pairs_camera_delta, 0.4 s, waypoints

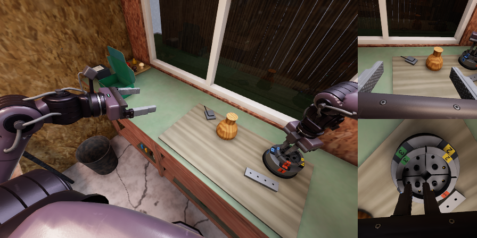R 452 127 582, 0 67 74, 21 72 -66, 16. L -117 -66 461, 78 -19 60, 58 58 -58, 110. Base. Camera 632, 0 -68 -74

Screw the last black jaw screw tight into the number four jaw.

R: position x=+1 y=+1 z=+0 rotation rx=-0.2 ry=-35.4 rz=-38.4 | L: position x=+0 y=+0 z=+0
